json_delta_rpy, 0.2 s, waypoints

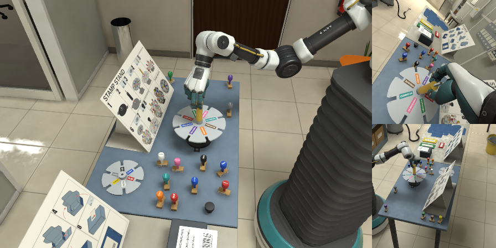R 576 -257 200, 0 0 -100, 66 75 0, 19, tips 15 31 124, 24 64 125, 7 65 125, -10 40 63, -21 39 57. Base. Camera 855 491 888, -20 -68 -71, -95 30 -1

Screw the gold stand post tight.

{"arm": {"position": {"x": 0.6, "y": 1.9, "z": 0.0}, "rotation": {"roll": 0.2, "pitch": 0.2, "yaw": -48.6}, "grip": 0.04, "thumb": {"thumb_x": 3.6, "thumb_y": 27.9, "thumb_z": -11.6}, "index": {"index_x": -2.8, "index_y": -15.5, "index_z": -5.5}, "middle": {"middle_x": -1.7, "middle_y": -17.2, "middle_z": -8.0}, "ring": {"ring_x": 0.0, "ring_y": 0.0, "ring_z": -4.8}, "little": {"little_x": 0.5, "little_y": 1.0, "little_z": -2.9}}, "base": {"forward": -0.2, "left": -0.2, "turn_left": 0.1}}
